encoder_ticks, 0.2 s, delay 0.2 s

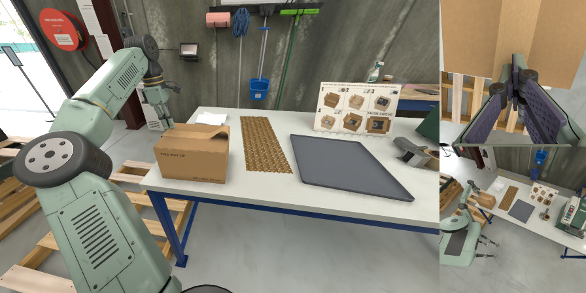R joints -43 114 73 61 69 114 73, 788 68 199, -2 -12 -99, -98 18 0, 0. Torso joints 609. Base. Head -12 35. Camera 242 -18 456, 80 -17 -57, -21 -98 0
1557,3340,2877,2739,2832,3342,2877,0,609,0,0,2048,1912,2446

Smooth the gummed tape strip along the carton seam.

1577,3324,2831,2806,2872,3363,3317,0,609,0,0,2048,1912,2446
